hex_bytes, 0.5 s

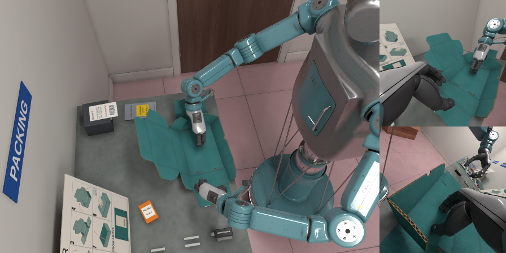R 13 1193 733, -5 100 -1, 20 0 -98, 42, tips 16 18 125, 21 74 126, 4 76 125. L 61 1105 479, 16 80 58, 96 1 -28, 47, tips 15 -16 124, 21 -78 125, 4 -78 125. Base. Camera 1211, -2 84 55, 100 2 0

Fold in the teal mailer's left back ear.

8008008008008008008EF7EA8068037F580E8048008008006216478E7A929595177927FF8188008017F48008007ED800800800800
